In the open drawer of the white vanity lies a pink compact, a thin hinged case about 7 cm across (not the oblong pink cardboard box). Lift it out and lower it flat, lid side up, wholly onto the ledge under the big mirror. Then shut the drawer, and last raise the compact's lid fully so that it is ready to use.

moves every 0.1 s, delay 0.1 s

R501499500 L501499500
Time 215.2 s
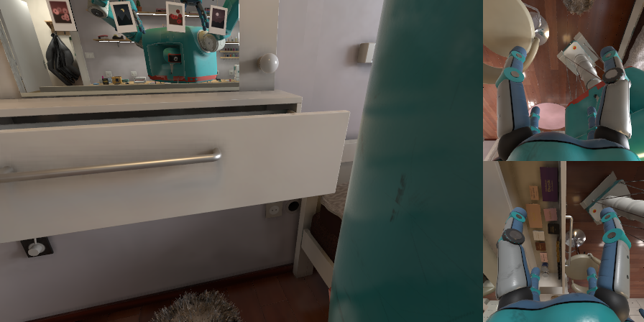C523 R492468355499600500450499413126t500427623i572500623m500572623r428500623e562424336 L443467268500600501550500587126t500573623i573500623m500427623r427500623e417434204

hold
R502499501
R504499504501502501500
R507498507501503502500
R510499510501504502500e509503500
R512500513502505502500e511503499
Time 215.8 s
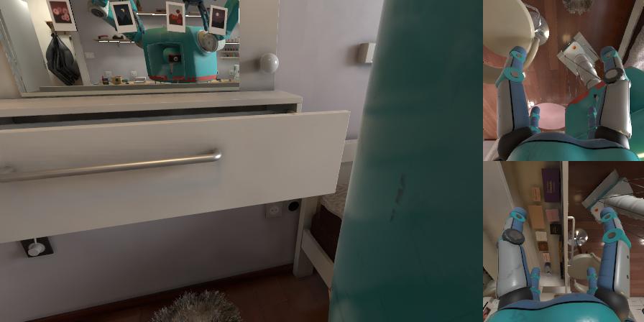C523 R494468357498600501447499415126t500427623i572500623m500572623r428500623e564425337 L443467268500600501550500587126t500573623i573500623m500427623r427500623e417434204

R513501515502505502500e512506501
R515503517502506503500e514509503
R516505518501506503500e515511504
R516507518501506503500e514513505
R515510518501506503500e514515506
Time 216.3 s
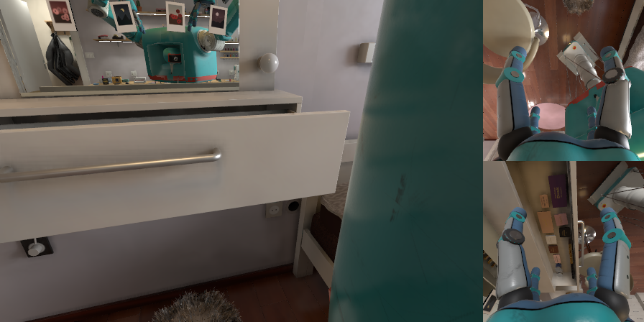C523 R502471366493600503439498421126t500427623i572500623m500572623r428500623e571429338 L443467268500600501550500587126t500573623i573500623m500427623r427500623e417434204

R513513518501506503500e513516507
R511516517500506502500e510518508
R508518515499505502500e507520510
R504521513499503502500e505521511
R499522511500502502500e502521512
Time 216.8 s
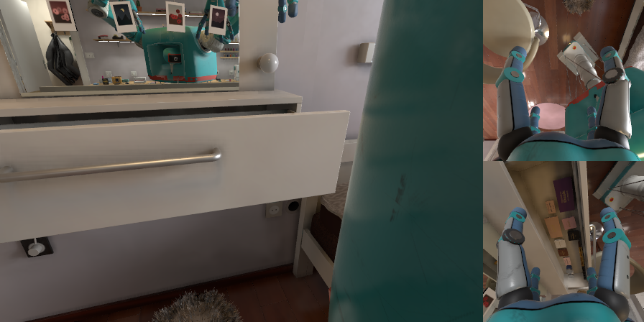C523 R507480376488599504431495428126t500427623i572500623m500572623r428500623e577438342 L443467268500600501550500587126t500573623i573500623m500427623r427500623e417434204

R495523509500501501500e498521512
R491523506e494519513 L500499499
R487523504500498499500e491518512
R483521501501497499500e487515513
R480519499501496499500e485513512
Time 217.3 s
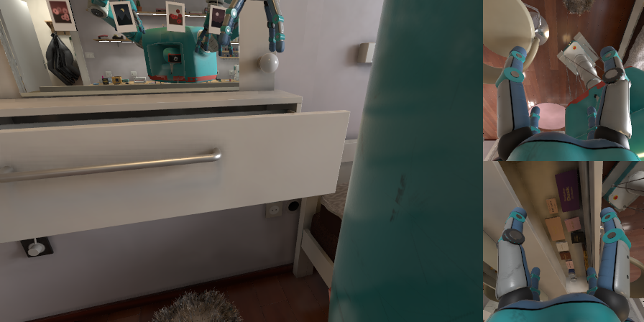C523 R502493379488599504432494427126t500427623i572500623m500572623r428500623e575449349 L443467268500600501550500587126t500573623i573500623m500427623r427500623e417434204

R479517497502496499500e483511511
R477514496503495498500e481508510
R477511495504494498500e480505509
R478508495504494498500e482502507
R480506494505495498500e481500506
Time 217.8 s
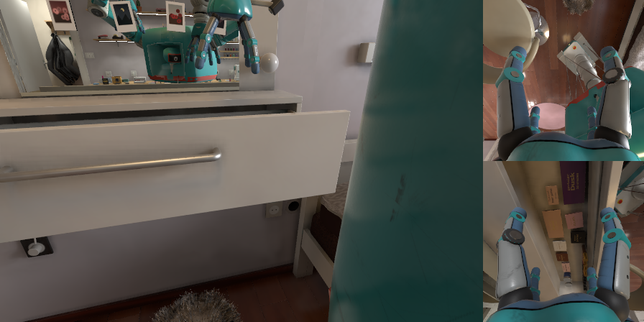C523 R490501378491599508439500421126t500427623i572500623m500572623r428500623e566454355 L443467268500600501550500587126t500573623i573500623m500427623r427500623e417434204

R481504494505495498500e481499505
R483502495505495498500e484496503
R486500496505495498500e486496502
R488499496504496498500e487497502
R491499497504497499500e490496501
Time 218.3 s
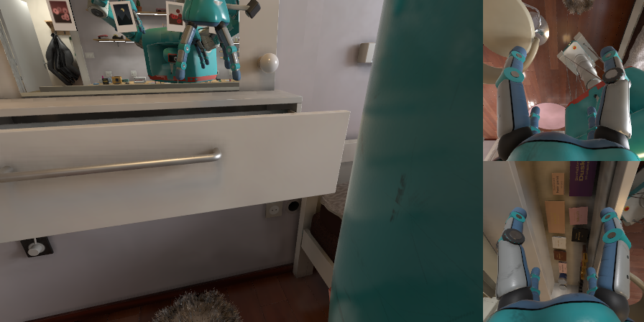C523 R480503375494599516447510416126t500427623i572500623m500572623r428500623e556453357 L443467268500600500550500587126t500573623i573500623m500427623r427500623e417434204

R493499497503498499500e493496500
R496498498502498499500e495498500
R498498499e497498500
R499498500501500500500e499499500
R500499499
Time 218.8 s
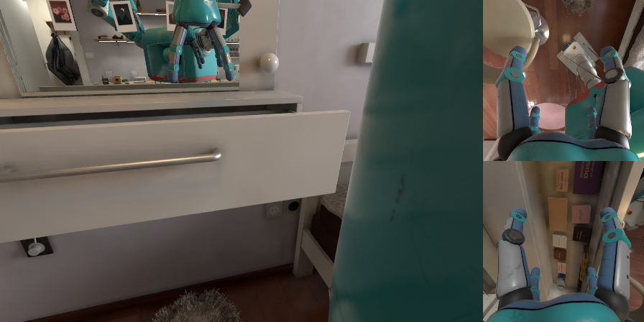C523 R477503375495598520449515415126t500427623i572500623m500572623r428500623e552451357 L443467268500600501550500587126t500573623i573500623m500427623r427500623e417434204

R501499499
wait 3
R501498499
hold
R501498499
hold
hold
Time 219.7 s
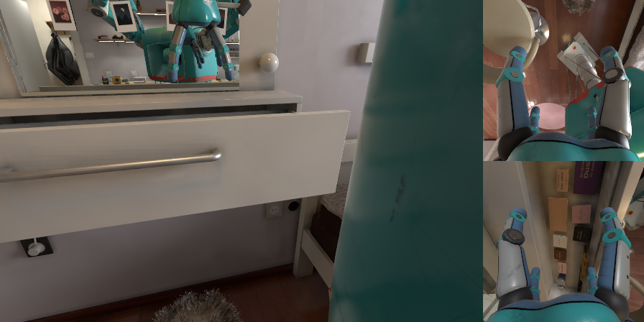C523 R477503375495598520449515415126t500427623i572500623m500572623r428500623e552451357 L443467268500600501550500587126t500573623i573500623m500427623r427500623e417434204

R500505501502499501500t500503501i496500502m500496502r504500502
R500513504504498502500t500511504i483500505m500483505r517500505
R499524506506497502500t500504500i496500500m500496500r504500500
R498532507507496502500t500501499i500500498m500500498r500500498
R498537505506496502500t500499498i504500497m500504497r496500497
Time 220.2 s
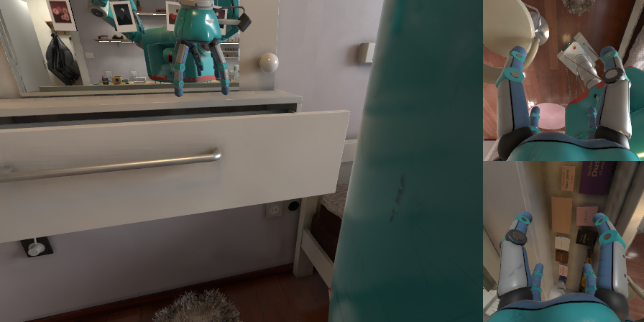C523 R476511377492596526452520415116t500434625i563500626m500563626r437500626e553453358 L443467268500600501550500587126t500573623i573500623m500427623r427500623e417434204

R499539504505497502500t500502499i500500498m500500498r500500498
R499539502t500504499i497500499m500497499r503500499
R500539500t500504500i496500501m500496501r504500501
R501538499501500501500t500513501i481500502m500481502r519500502
R501538498t500501500i499500500m500499500r501500500
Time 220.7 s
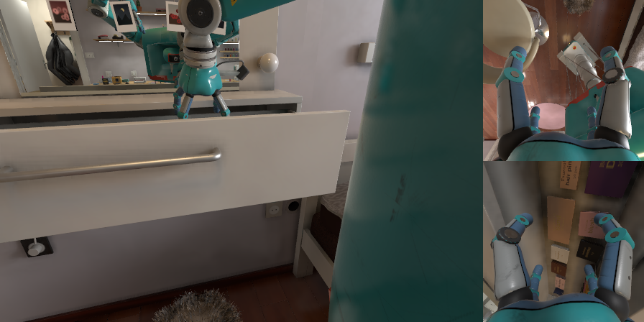C523 R475533379489594532454524414111t500438623i562500624m500562624r438500624e551460359 L443467268500600501550500587126t500573623i573500623m500427623r427500623e417434204

R501538498t500505501i490500501m500490501r510500501e491514503
R501535498t500494499i508500498m500508498r492500498e490512502
R501527498
R501518499
R501507500500500500500i504500499m500504499r496500499
